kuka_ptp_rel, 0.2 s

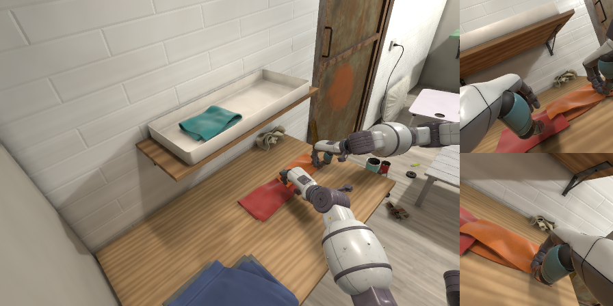R joints 60 48 -35 120 10 -93 73, 727 -320 34, 20 -7 -98, 81 -54 20, 0, tips 21 52 151, 29 63 153, 5 66 154. L joints 87 33 -67 104 27 -37 47, 802 -101 91, 33 -42 -85, -72 47 -51, 30, tips 22 -33 153, 30 -83 154, 6 -83 155. Torso joints 373. Base. Camera 689 638 844, 36 -71 -61, -92 -37 -11

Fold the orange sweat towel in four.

R: PTP_REL {A1 -0.65, A2 0.81, A3 0.68, A4 1.03, A5 -0.17, A6 1.21, A7 0.29}
R: SET_index({index_x -0.1, index_y -1.3, index_z -0.7})
L: PTP_REL {A1 0.00, A2 -0.01, A3 0.01, A4 0.04, A5 -0.04, A6 -0.05, A7 0.02}
L: GRIP(30.5)
